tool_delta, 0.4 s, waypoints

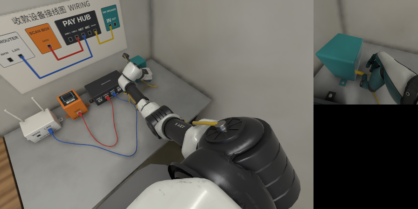R -86 610 680, -27 89 36, 82 2 57, 11, tips 17 28 106, 17 66 108, 6 43 73, -10 40 65, -22 40 58. Base. Head -43 52. Camera 662, 1 79 61, 100 -1 0

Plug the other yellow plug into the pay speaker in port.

R497501480505498486499t500500500i500500500m500500500r500500501l500499501 B500500500
